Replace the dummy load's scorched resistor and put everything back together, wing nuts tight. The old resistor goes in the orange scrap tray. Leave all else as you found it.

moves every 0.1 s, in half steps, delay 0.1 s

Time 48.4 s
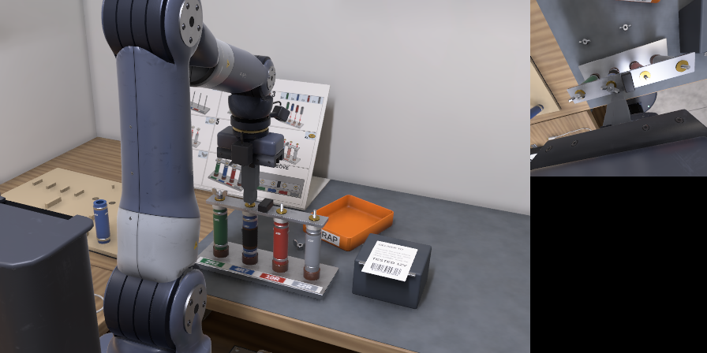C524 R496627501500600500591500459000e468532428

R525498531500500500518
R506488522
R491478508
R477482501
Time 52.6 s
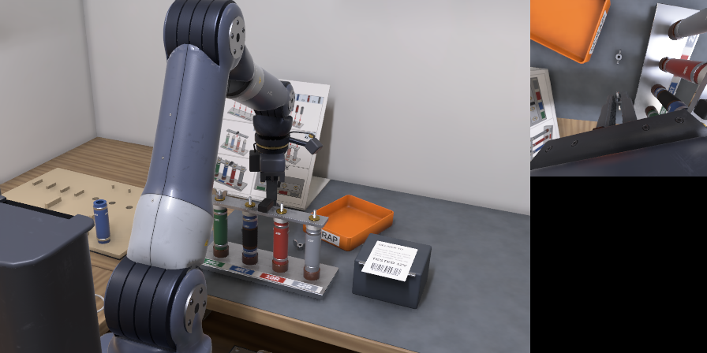C524 R505648529500600499493499400013e480544461

R502568504501544498500
R500560500500524500500
R500540500
R501524498
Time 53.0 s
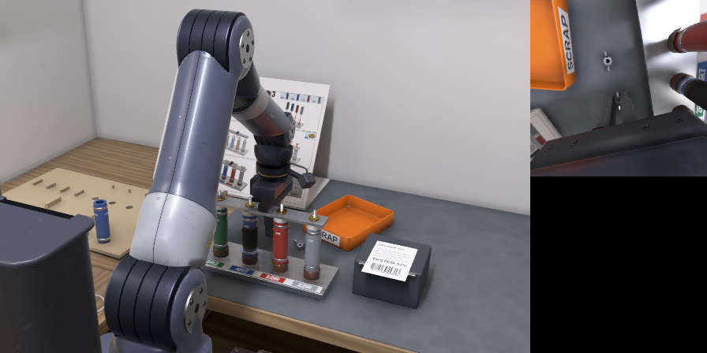C524 R505663530500600500460500409013e483549469

hold
R500502497
hold
hold
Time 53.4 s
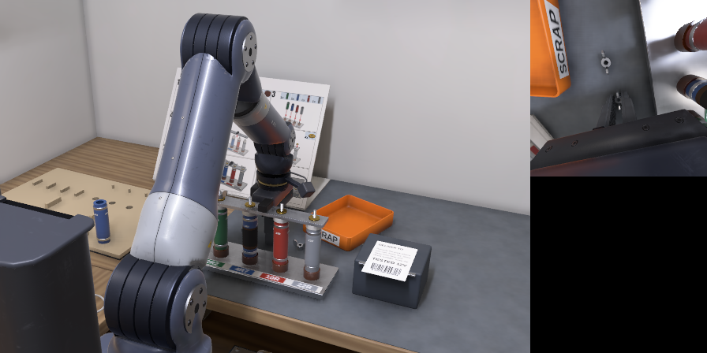C524 R506666530500600500459500409013e484550470

R500500497500500500511
hold
hold
hold
R501486498500500500494
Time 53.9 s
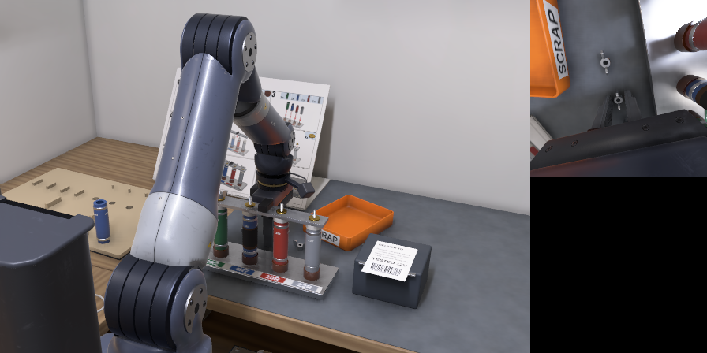C524 R505666530500600500459500409024e484550470

R501466498
R500440497
R495416496
R492402494
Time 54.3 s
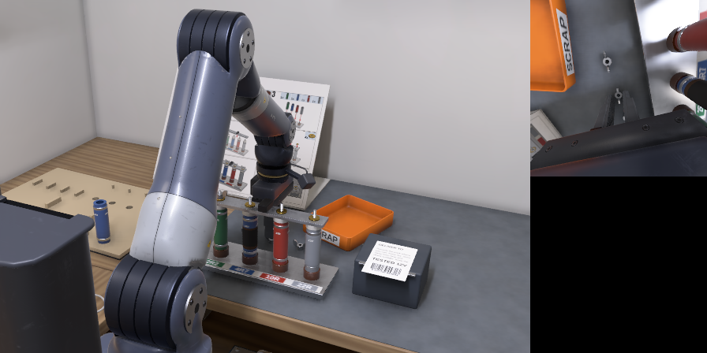C524 R506659530500600500459500409018e482548467

R490400490
R483404485
R473404480
R460414470
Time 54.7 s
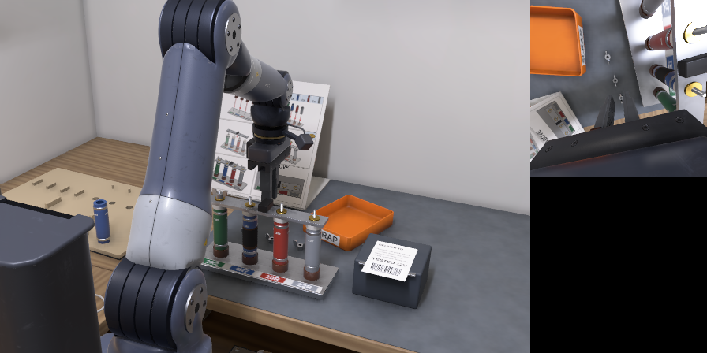C524 R503638528500600500459500409018e478541456

R447428461
R436452453
R426478448
R433500453
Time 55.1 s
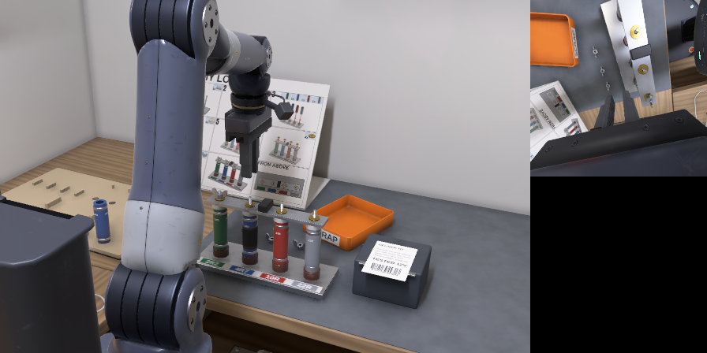C524 R492623521500600500459500409018e471535443

R448510462
R469512477
hold
hold
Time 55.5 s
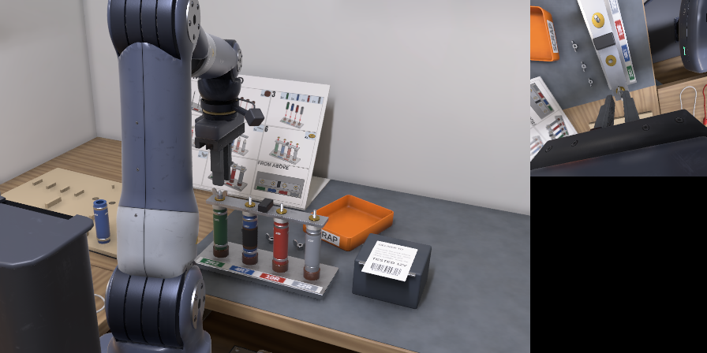C524 R480624513500600500459500409018e467533435

R501500498
hold
R501508498
R501522498
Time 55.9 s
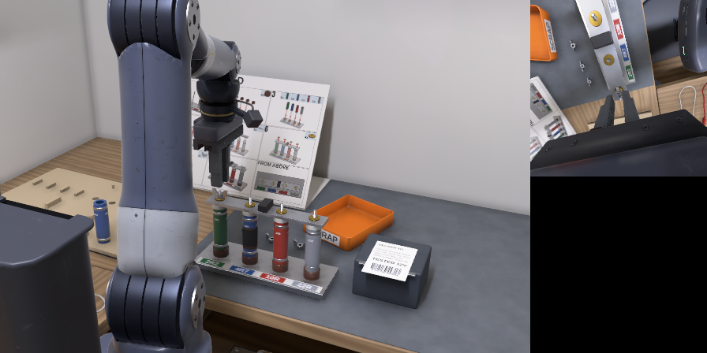C524 R480624513500600500459500409018e467533435

R501530498
R500530500
R500520500
R500508497
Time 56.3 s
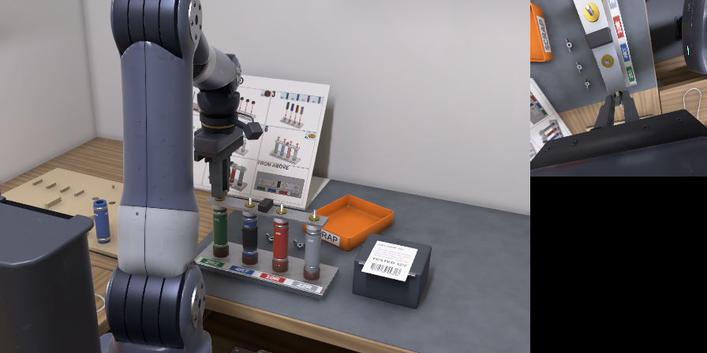C524 R480630513500600500459500409018e468534437

R501500498
hold
R501500498500500500482
hold
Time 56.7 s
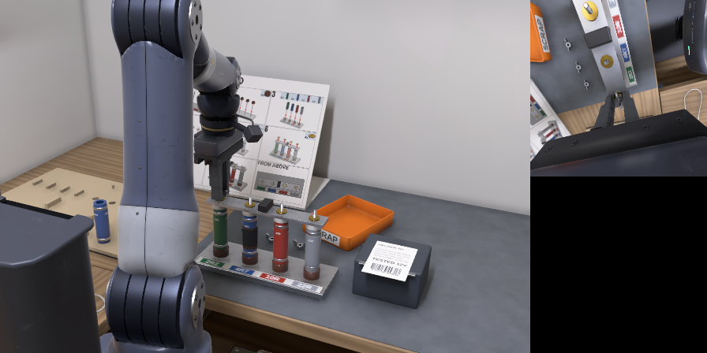C524 R480631512500600500459500409017e468534437

hold
hold
R500498500500492500500
R500498500500456500500
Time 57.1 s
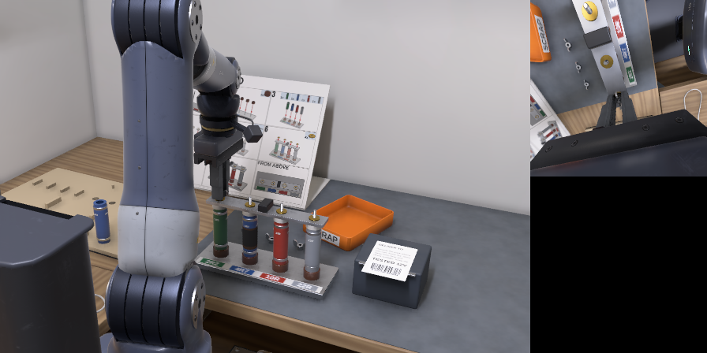C524 R480631512500600500460500409013e468534437

R500498500500414500500
R501498498500394500500
R501500498500392500500
R501500498500392500500
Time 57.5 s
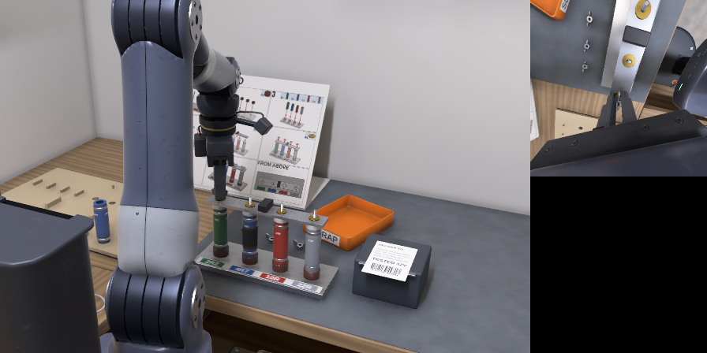C524 R480631512500600500520500402012e468534437

R501498498500390500500
R501498498500392500500
R501498498500392500500
R501498498500392500500
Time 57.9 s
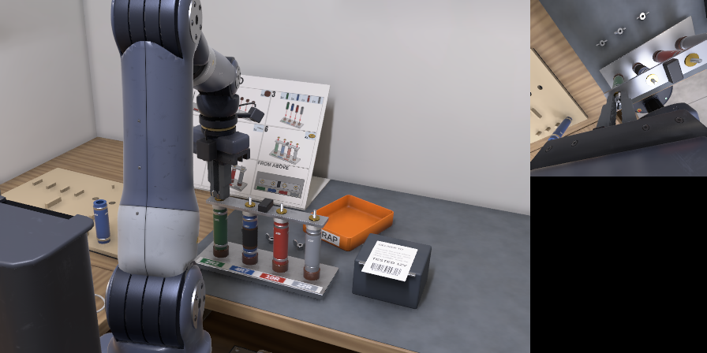C524 R480631513500600500585500448012e468534437

R501498498500390500500
R501498498500390500500
R501498498500398500500
R504500498500436500500
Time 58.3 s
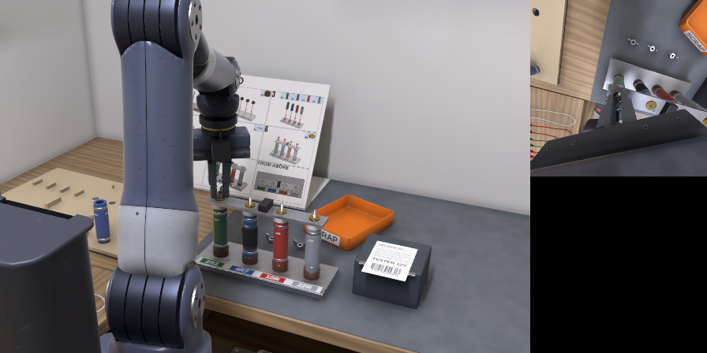C524 R480631513500600500597500526012e468534437

R504500498500478500510
R504500498500496500506
R501498498
hold
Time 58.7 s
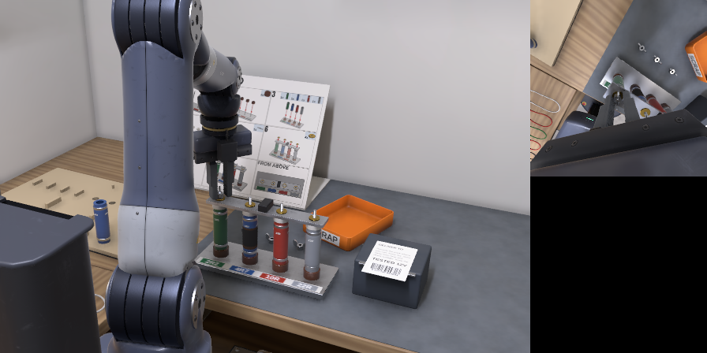C524 R480631512500600500590500544018e468534437

R500496500
R501478498
R503460500
R520468507
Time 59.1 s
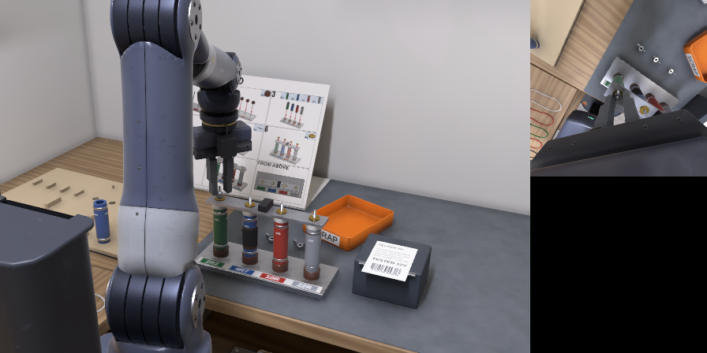C524 R480627512500600500590500544018e468534437

R535486516
R529496511
hold
hold
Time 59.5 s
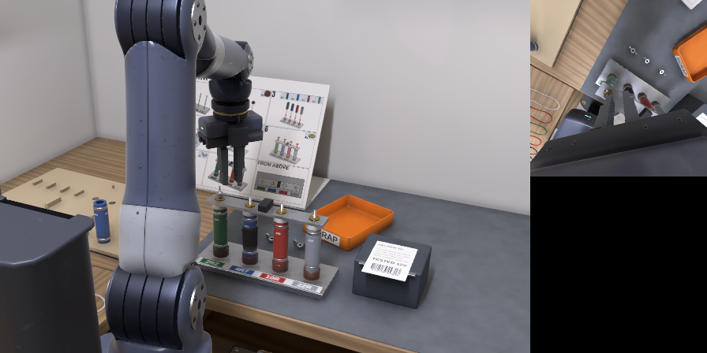C524 R485624515499600500590501544018e469534438

R500500500500500500482
hold
hold
hold
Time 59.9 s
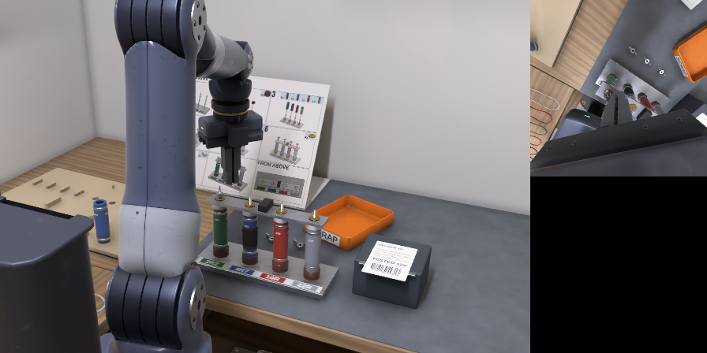C524 R485624515500600500590501544000e469534438

hold
hold
R501512498
R497522500500502500500
R486518509500504500500
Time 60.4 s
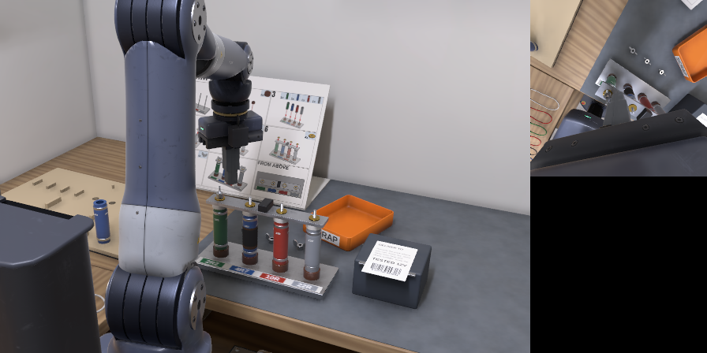C524 R485625515500600500590501544000e469534438

R473506517500506500500
R463500510500508500500
R461500496500510500500
R465500479502510501500
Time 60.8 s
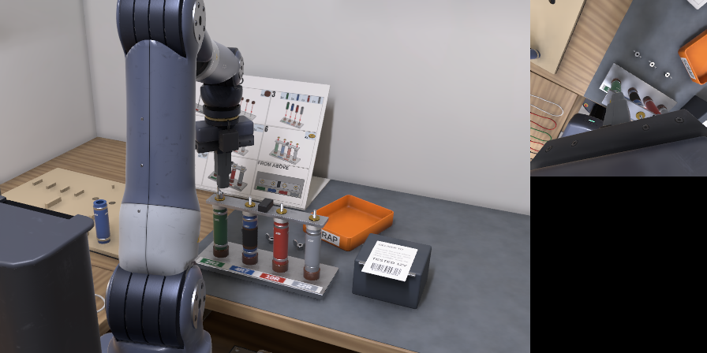C524 R480628517500600499592500540000e468535441

R476500465502508501500
R494498458500508500500
R511498458500510500500
R528498466500510500500
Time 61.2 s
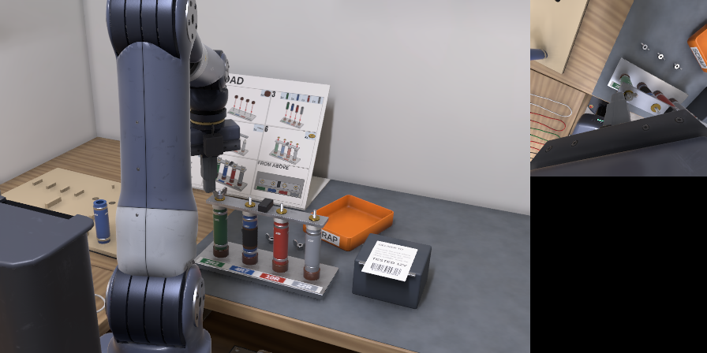C524 R475628512500600500594500533000e466533435

R540498480499510502500
R543500502499508502500
R543500516498508499500
R529498531500510497500
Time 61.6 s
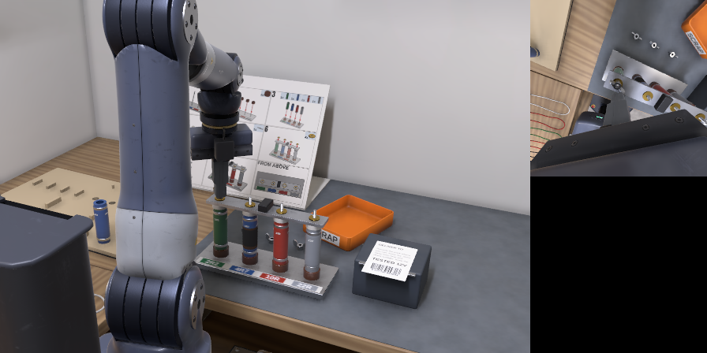C524 R481628508499600500596501527000e467533432

R510498540501510498500
R490500540501508498500
R477500535500508500500
R464500518500508500500
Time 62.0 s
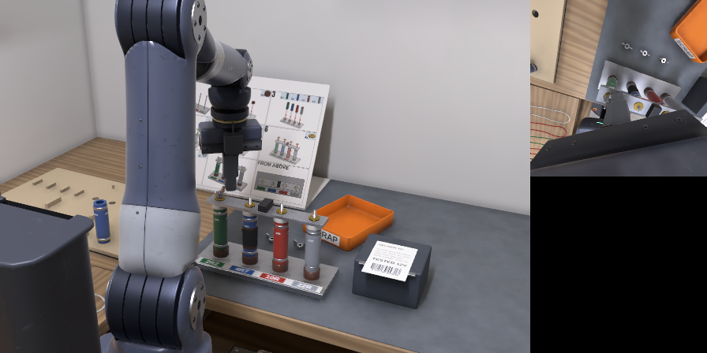C524 R484628515500600500598500520000e469534439

R458498499500510500500
R461498482502510501500
R472500467502508501500
R489500457500508500500
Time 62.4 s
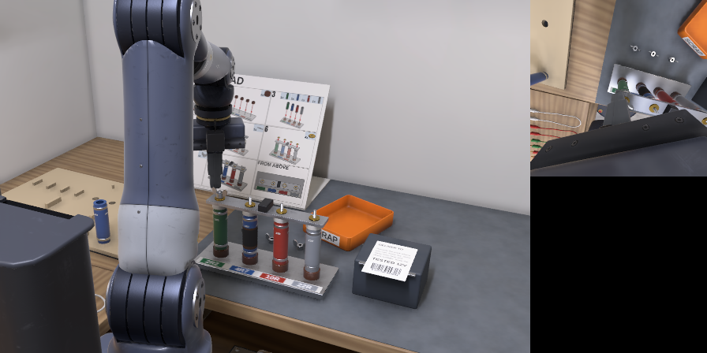C524 R476628516500600500599500513000e467534439

R505498456499508502500
R523498462499510502500
R537498477500510500500
R542500496500508500500
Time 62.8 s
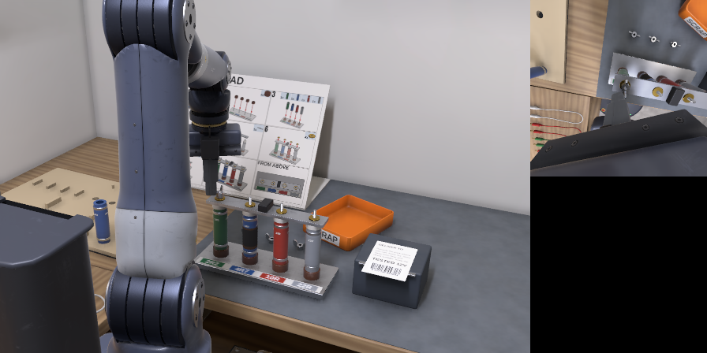C524 R477628508500600500600500507000e466533432

R543500512500508500500
R531500528500510500500
R514498538498510499500
R495498541500508500500
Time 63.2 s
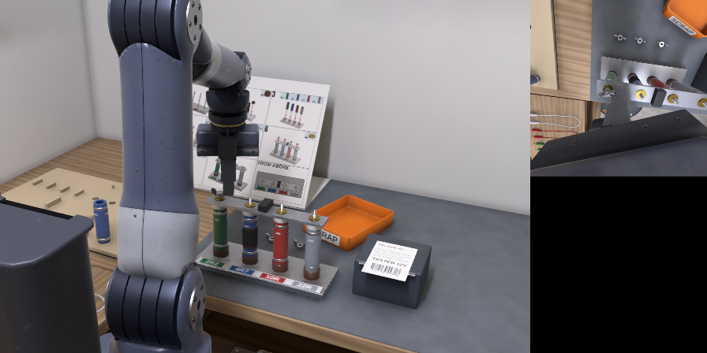C524 R485628510499600500600501500000e468533435

R480500537501508498500
R467500521501510498500
R459498505502510501500
R460498488502508501500
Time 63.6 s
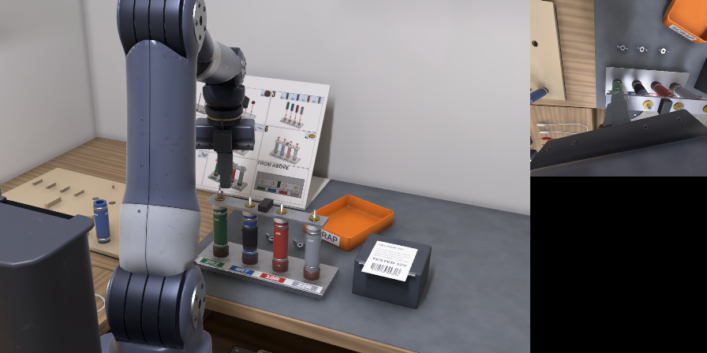C524 R481628517500600499600499493000e468535441

R469500472500508500500
R484500461499508502500
R502500457499510502500
R518498461500510500500
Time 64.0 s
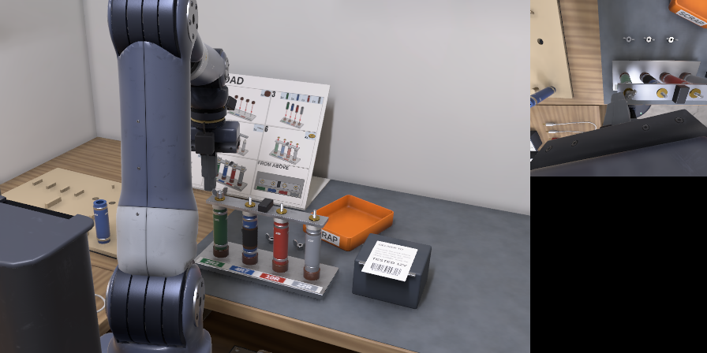C524 R475628513500600500599500487000e466533436

R533498472500508500500
R543500489500508500500
R545498506500510500500
R534498525500510500500
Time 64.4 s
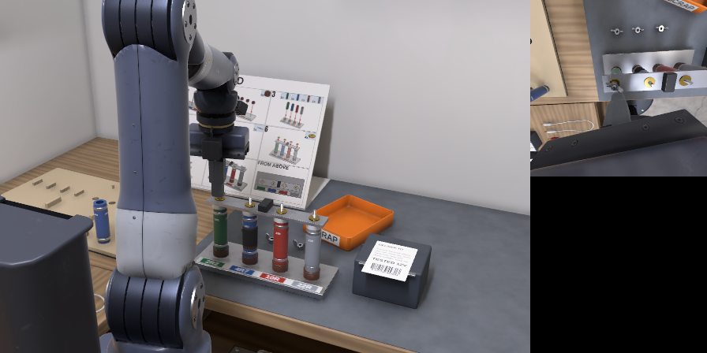C524 R480628507500600500598500480000e467533431

R520498537500508500500
R502500541500508500500
R484500538500510500500
R469500525501510498500
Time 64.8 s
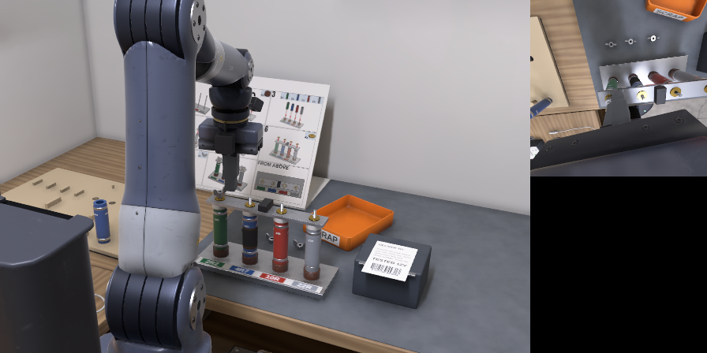C524 R485627514499600500596500474000e469534438

R460498510501508498500
R459498495502508501500
R465500477502508501500
R481500461500510500500
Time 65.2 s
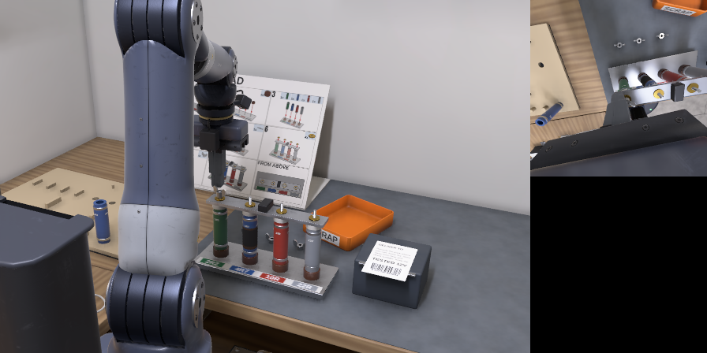C524 R478627517500600500594500467000e467534440

R496500455499510502500
R514498458499508502500
R528498469500508500500
R541500485
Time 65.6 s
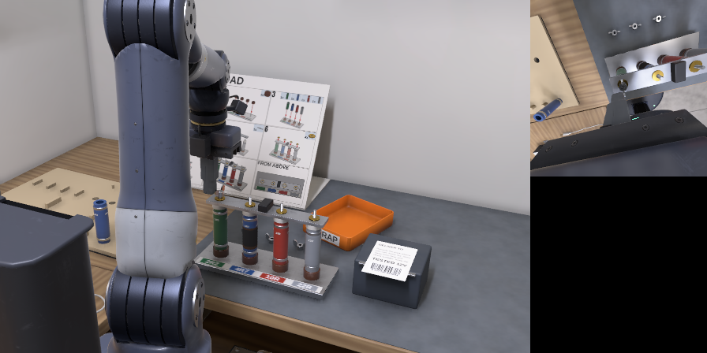C524 R476627509500600500592500461000e466533432

R543498502
R537498520
R525496531500500500518
R506488522
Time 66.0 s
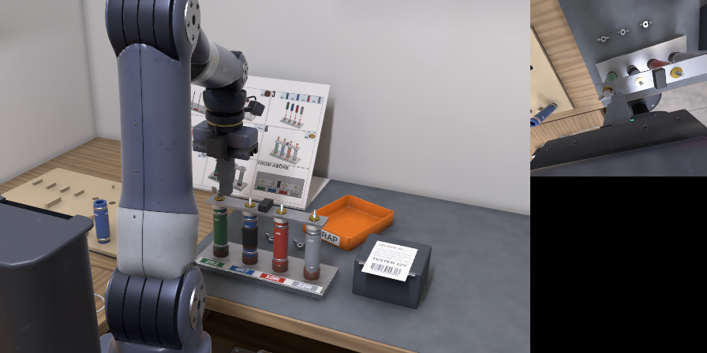C524 R484627509500600500591500459000e468533433

R491478506
R477482501
R470492500
R480498500
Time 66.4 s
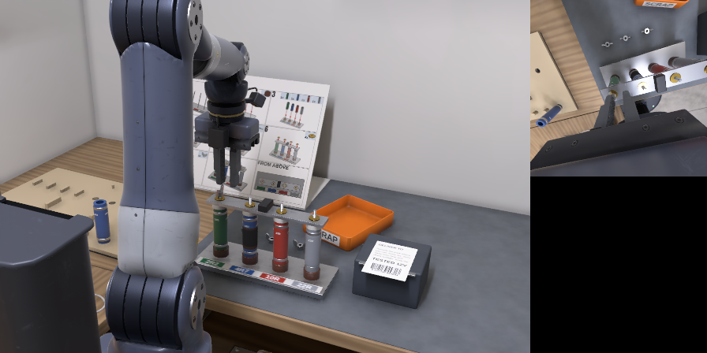C524 R483624512500600500591500459018e468533435

R494500498
hold
hold
R501506498500490500500
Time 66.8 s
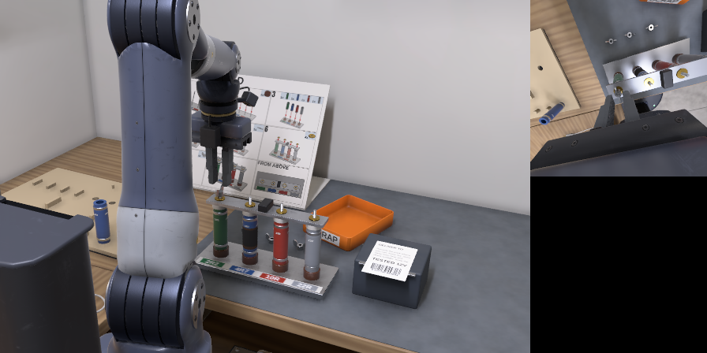C524 R480624512500600500591500459018e467533435

R501514498500478500500
R498520499500466500500
R498524499500460500500
R500520500500468500500
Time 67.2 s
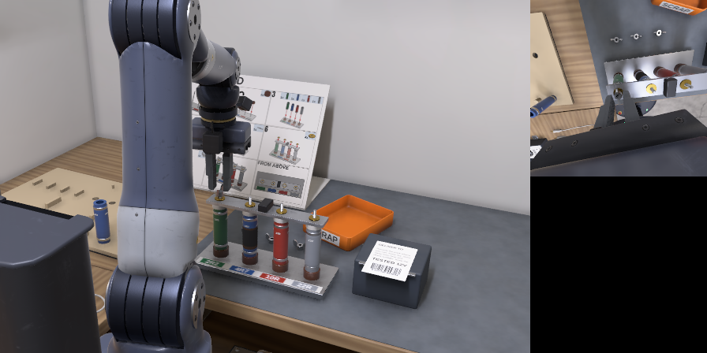C524 R480627512500600500597500477018e467533436

R501510498500482500500
R501504498500492500500
R501500498500498500482
hold
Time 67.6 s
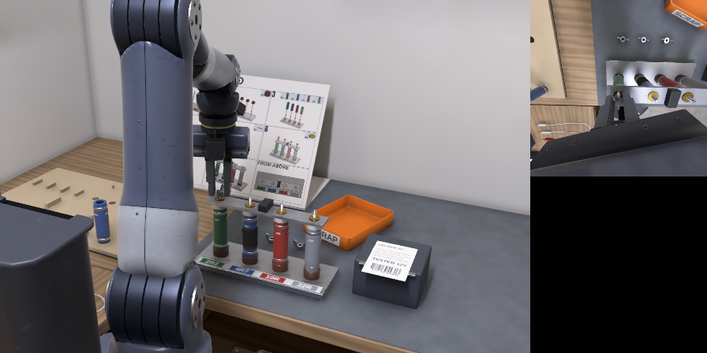C524 R480630512500600500599500490017e467534437

hold
hold
hold
R501496498
R501492498
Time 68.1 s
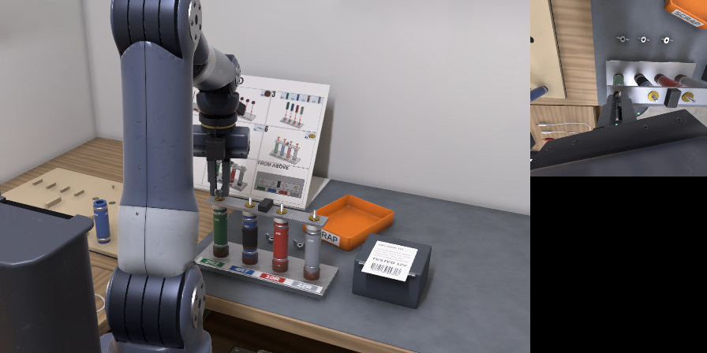C524 R480630512500600500599500489012e467534437

hold
hold
hold
R501482498
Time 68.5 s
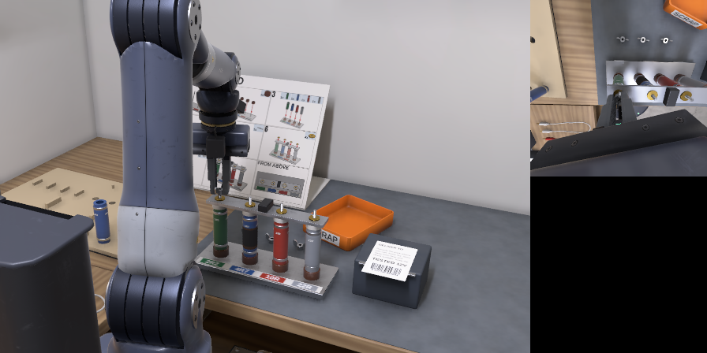C524 R480629512500600500599500489012e467534436

R500466503
R500460517500502500500
R497466538500506500500
R496498562500512500500
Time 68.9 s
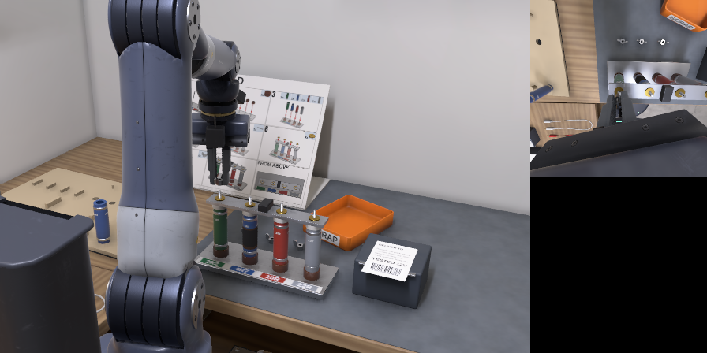C524 R480623514500600500599500489012e467534436

R496534576500516500500
R497564572502518501500
R496580559502520501500
R497592545502520501500
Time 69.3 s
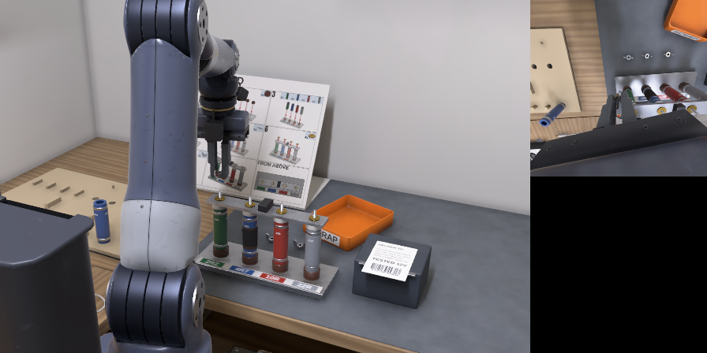C524 R479629529500600499598500478012e469538451

R498596533503520500500
R502598521503518500500
R501598513500516500500
R501584506500512500500
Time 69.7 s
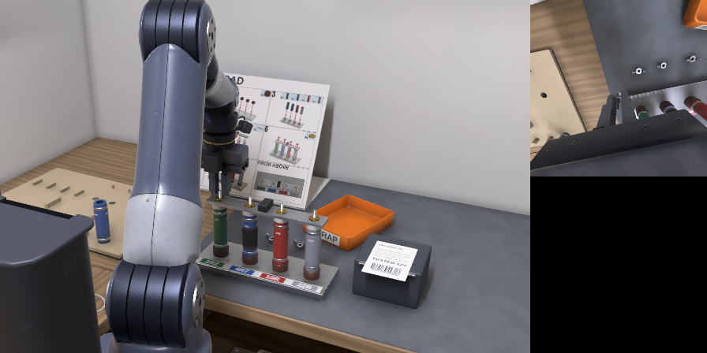C524 R478650537500600500593500464012e470545466

R500564500
R501542498
R501524498
R501510498
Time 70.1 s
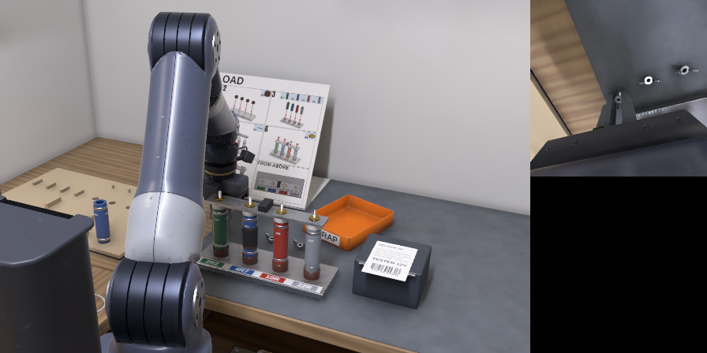C524 R478665538500600499591500459012e471550474

hold
hold
R500500497500500500512
hold
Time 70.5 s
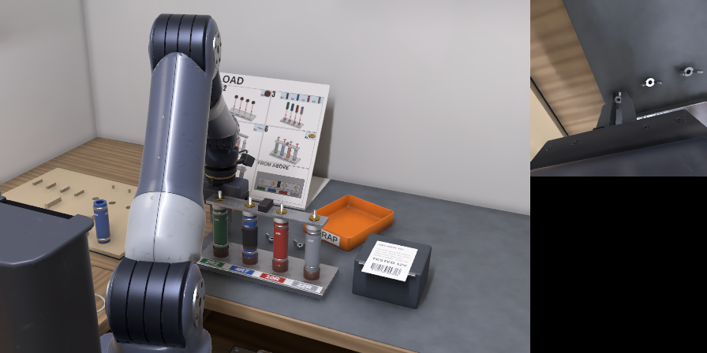C524 R478666538500600499591500459012e471551474

hold
R501498498
R501484498
R501460498
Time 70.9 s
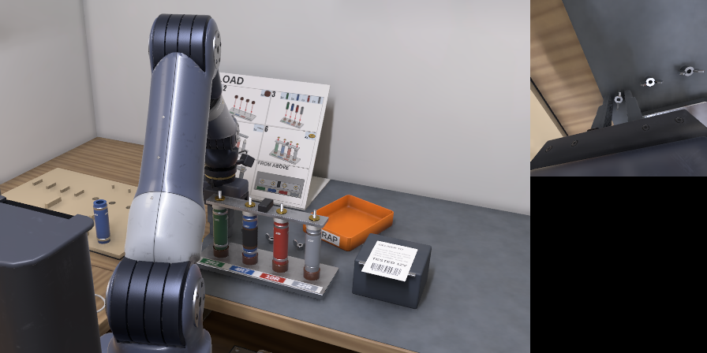C524 R478666537500600499591500459024e471551474

R504432495
R506408489
R513394479500500500503
R521394468
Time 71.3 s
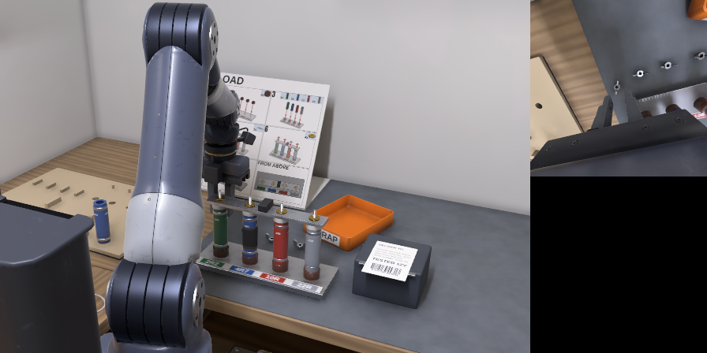C524 R479650536500600500591500459025e470546467

R530404455
R537414443
R544428430500500500500
R550442422
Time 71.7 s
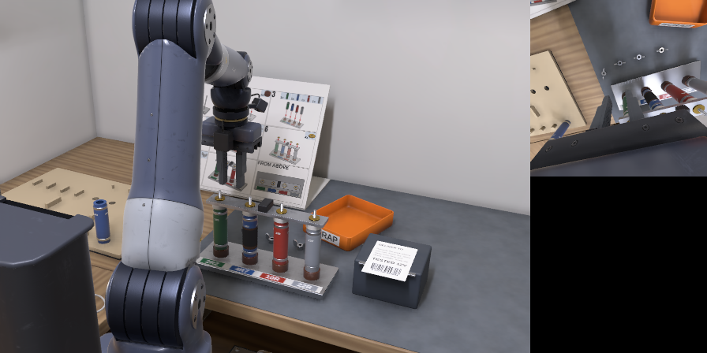C524 R486630526500600500591500459027e471538452

R556458417
R560474412
R553492422
R536508445
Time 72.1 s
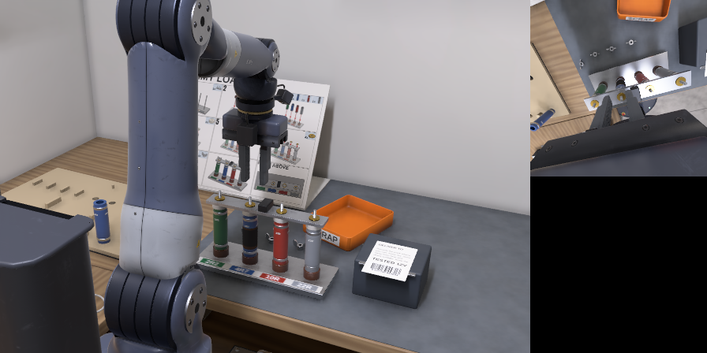C524 R498622508499600500591501459027e470534435

R522514467
hold
R502502497
hold
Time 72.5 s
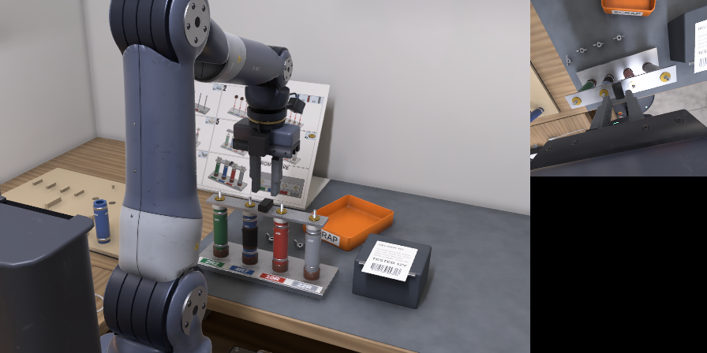C524 R502624502500600500591500459027e470533430

hold
R502514501
R502528501
R503532500
R503526500
